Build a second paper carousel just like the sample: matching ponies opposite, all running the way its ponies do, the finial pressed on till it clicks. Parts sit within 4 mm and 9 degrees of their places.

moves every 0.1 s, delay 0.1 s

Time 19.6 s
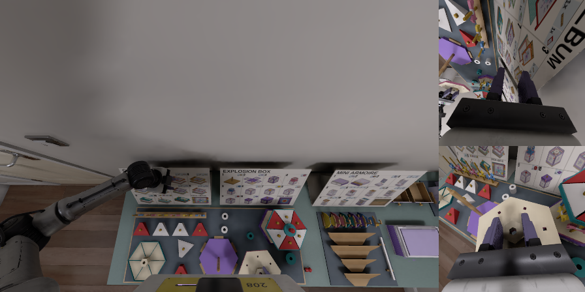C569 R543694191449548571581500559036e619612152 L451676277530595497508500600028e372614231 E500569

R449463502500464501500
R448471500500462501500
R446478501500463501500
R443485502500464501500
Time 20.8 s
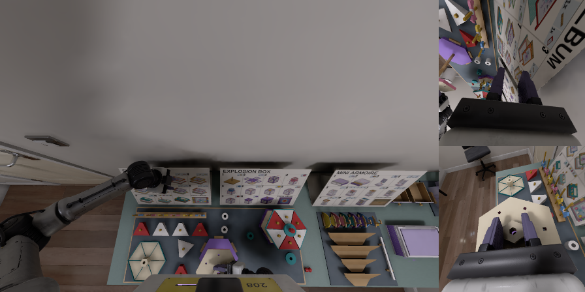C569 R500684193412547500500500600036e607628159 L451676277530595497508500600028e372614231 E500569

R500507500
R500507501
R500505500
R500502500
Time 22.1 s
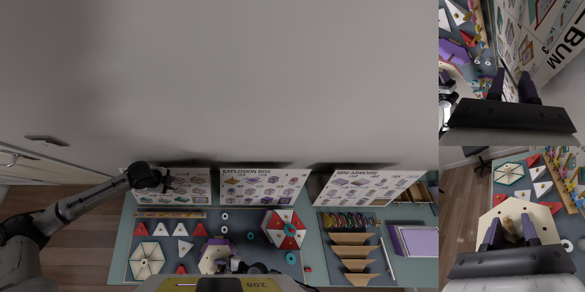C568 R500709193412547500500500600036e604640177 L451676277530595497508500600028e372614231 E500569

R500543499
R500538500
R500530500
R500518500
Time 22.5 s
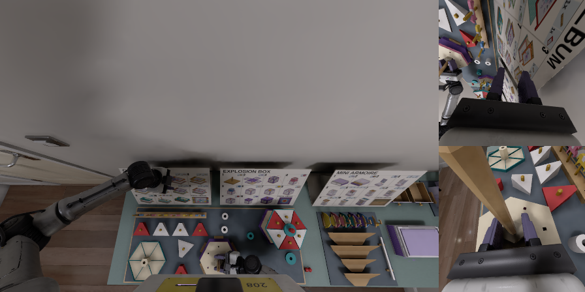C569 R500725193411547500500500600036e593643172 L451676277530595497508500600028e372615231 E500569

R500509500
hold
hold
R500500500500500500500
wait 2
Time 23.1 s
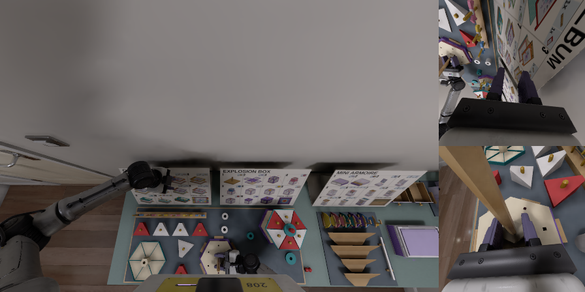C568 R500729193411547500500500600036e588645172 L451676277530595497508500600028e372615231 E500569

hold
hold
hold
hold
hold
R500500500500500500516
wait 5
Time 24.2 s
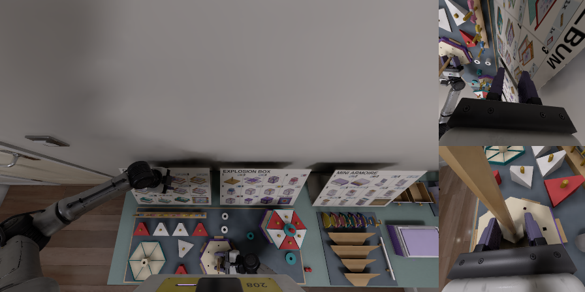C568 R500729192411547500500500600051e588644172 L451676277530595497508500600028e372614231 E500569

hold
R502498500
R505496500
R508489500500496499500
R509479500500488499500
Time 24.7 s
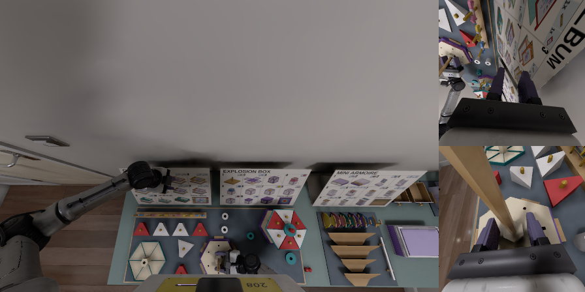C568 R501729193411547500500500600052e589644172 L451676277530595497508500600028e372614231 E500569

R515470504501478499500
R524464506501467498500
R532467510501460497500
R536477514501456497500
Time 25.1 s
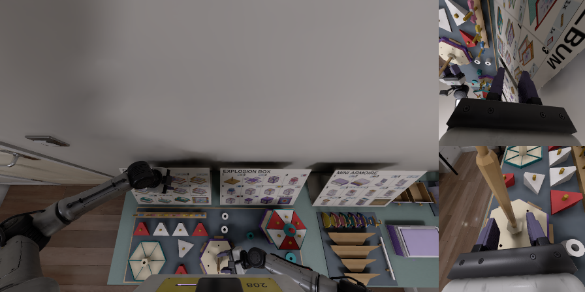C569 R509715194419550467462499593052e611641198 L451676277530595497508500600028e372614231 E500569

R536488516501454498500
R537496519501453498500
R538503523502454498500
R539509525502454499500
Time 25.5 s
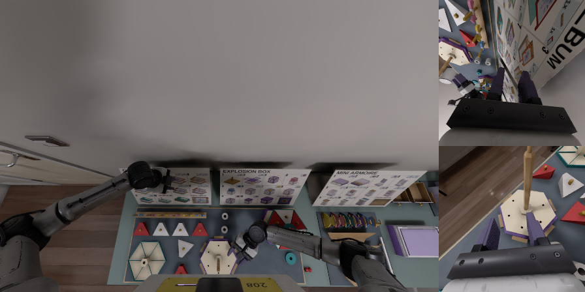C568 R523710200452553430417500556052e611641216 L451676277530595497508500600028e372615231 E500569

R538516526502456500500
R537524528502459500500
R529526523502467500500
R517523515501478500500
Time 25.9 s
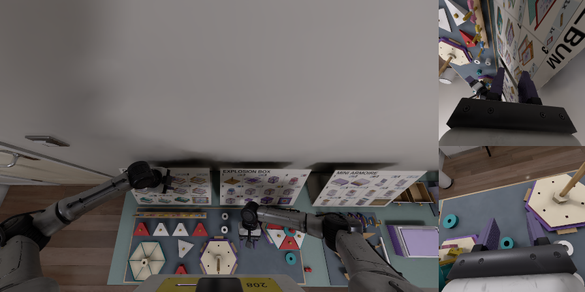C568 R540717211503557418400500496052e602642234 L451676277530595497508500600028e372615231 E500569

R507516506500488500500
R502509502500495500500
hold
R500501500
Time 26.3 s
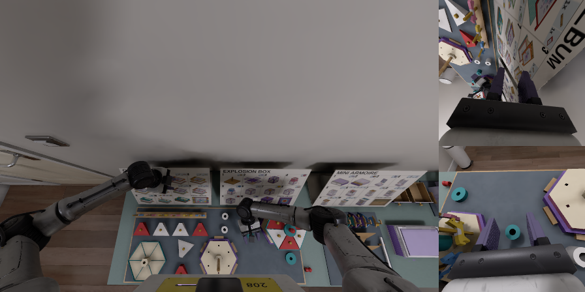C569 R544724215520557420403500475052e595644238 L451676277530595497508500600028e372615231 E500569

hold
hold
hold
R501505500
R503511500
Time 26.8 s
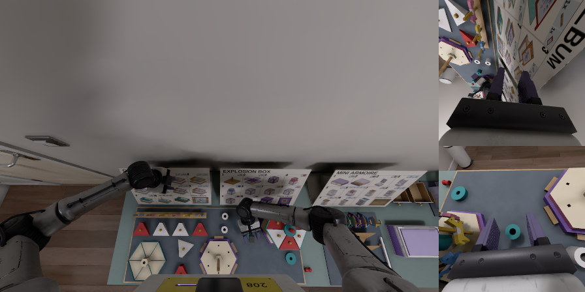C568 R544725215520557421403500475052e594644238 L451676277530595497508500600028e372614231 E500569

R503514500
R502515500
R500513500
R500510500
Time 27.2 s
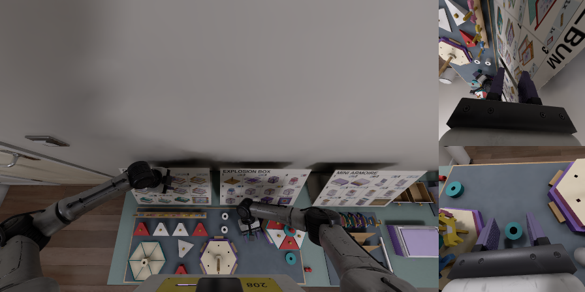C568 R545731215520557420403500475052e590646237 L450676277530595497508500600028e372615231 E500569

R500506500
R500504500
hold
hold
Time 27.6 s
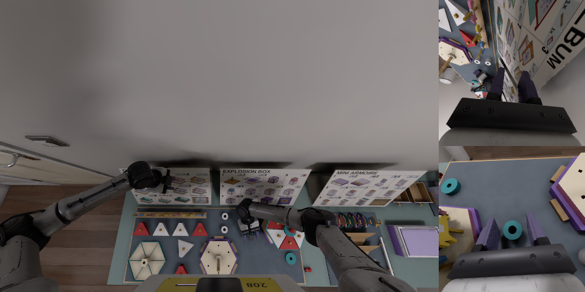C568 R546733215520557420403500475052e589646237 L451676277530595497508500600028e372614231 E500569

R500500500501500500460
R500500500500500500460
R500500500500500500460
R500500501500500500460
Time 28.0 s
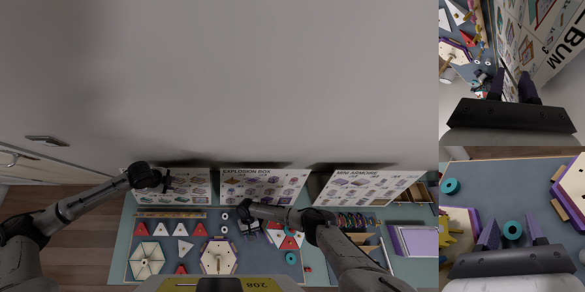C569 R546733215520557421403500475045e589646237 L451676277530595497508500600028e372614231 E500569

R500500500500500500460
hold
hold
hold
hold
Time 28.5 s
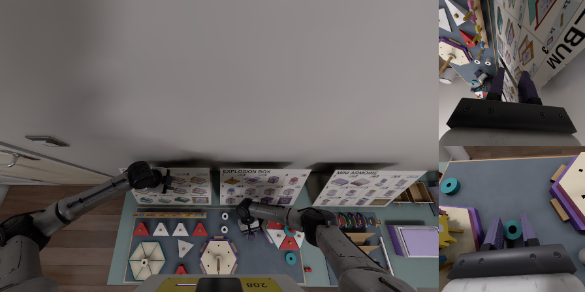C568 R545733215520557421403500475032e589646237 L451676277530595497508500600028e372614231 E500569

hold
R500498500
R500494500
R500489501
R500483500
R497473497e516492506
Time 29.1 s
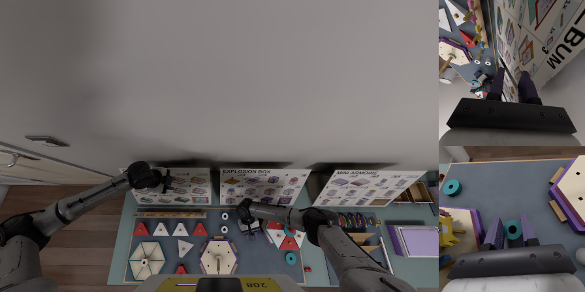C569 R545731215520558421403500475032e591646237 L451676277530595497508500600028e372614231 E500569

R491462494
R481453489
R472449483
R465450478
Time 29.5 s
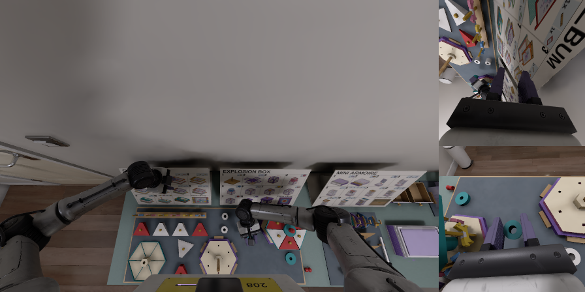C569 R538723213520558421403500475032e594649239 L447683276530595498508500600028e368622231 E500569

R461452476
R457455473
R456458473e471511499
R454461472e465512499
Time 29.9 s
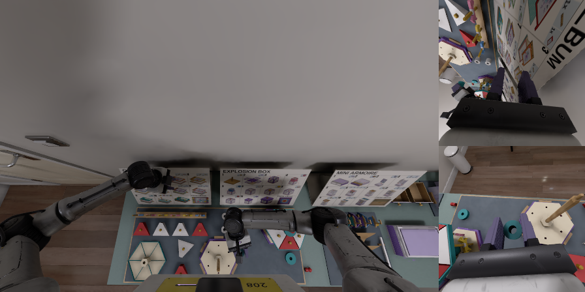C569 R522702203521558421403500475032e590651238 L447683276530595497508500600028e368622231 E500569

R457466474
R464477478
R474488484
R487501492
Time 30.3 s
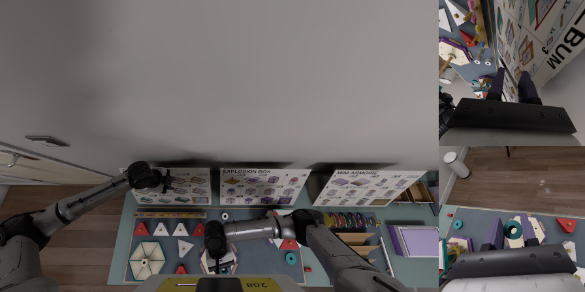C569 R506680191521558421403500475032e576650236 L450676277530595497508500600028e372615231 E500569

R496509497500500500500
R500511500
R500510500
R500509500
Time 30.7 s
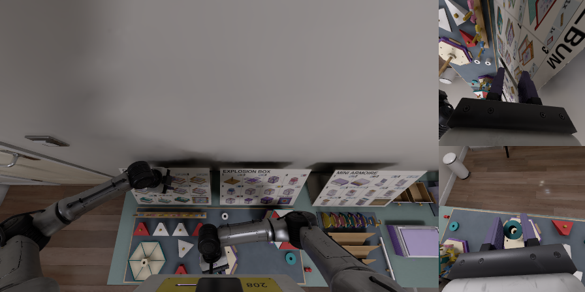C568 R504683190521557421403500475032e575650235 L451676277530595497508500600028e372614231 E500569

R500508500
R500507500
R500506500
hold
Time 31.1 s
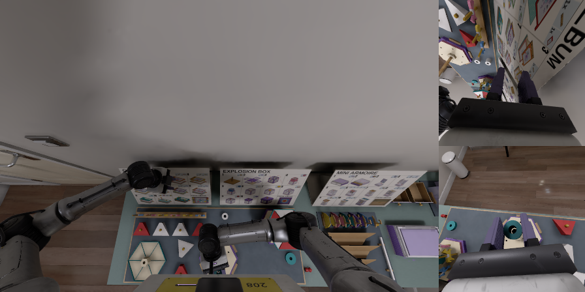C568 R504687190521557421403500475032e575650234 L451676277530595497508500600028e372614231 E500569

hold
hold
R500510500
R500522500
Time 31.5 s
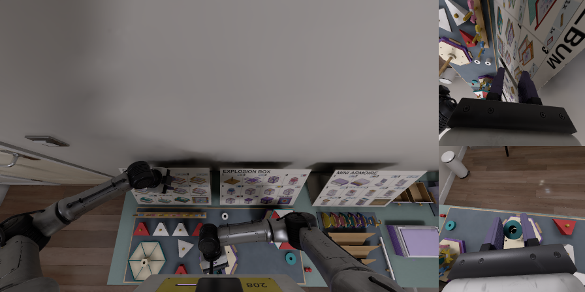C568 R504689190521558421403500475032e575650234 L451676277530595497508500600028e372614231 E500569

R500530500
R500535500
R500537500
R500537500
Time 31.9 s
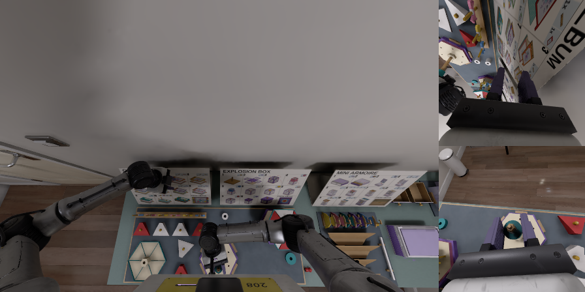C568 R504701190521557421403500475032e573651232 L451676277530595497508500600028e372614231 E500569

R500537500
R500537500
R500531500
R500524501
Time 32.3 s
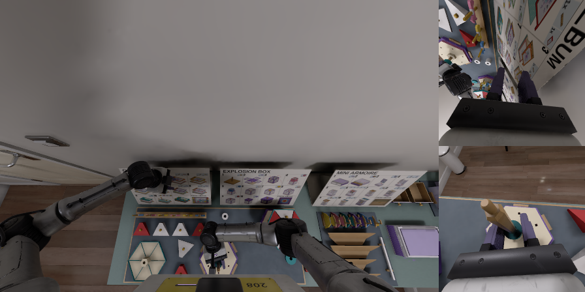C568 R504717190521557421403500475032e567652229 L451676277530595497508500600028e372615231 E500569

R500515501
R500508501
hold
hold
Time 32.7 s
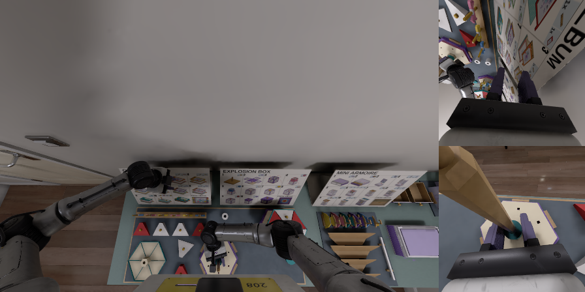C569 R504723190521557421403500475032e563653227 L451676277530595497508500600028e372614231 E500569

R500500500
hold
R500500500500500500516
hold
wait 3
